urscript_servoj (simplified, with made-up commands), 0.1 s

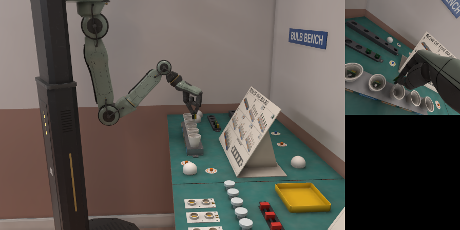R joints 22 -1 135 -9 -93 11, 486 -182 140, 7 -4 -100, 80 -60 8, 0, tips 19 48 148, 23 64 150, 8 55 75, -14 51 68. Torso joints 640. Base. Camera -460 -1529 593, 50 82 -28, 85 -53 -2
servoj([0.3864, -0.0155, 2.3592, -0.1640, -1.6290, 0.1865])
rq_move(255)
set_thumb([0.019, 0.048, 0.148])
set_index([0.023, 0.064, 0.150])
set_middle([0.008, 0.055, 0.075])
set_ring([-0.014, 0.051, 0.068])
set_torso([0.640])
set_base([0.000, 0.000, 0.0000])

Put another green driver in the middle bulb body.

servoj([0.4572, -0.0630, 2.3847, -0.1241, -1.6066, 0.1354])
rq_move(254)
set_thumb([0.020, 0.058, 0.145])
set_index([0.024, 0.054, 0.146])
set_base([0.000, 0.000, -0.0001])
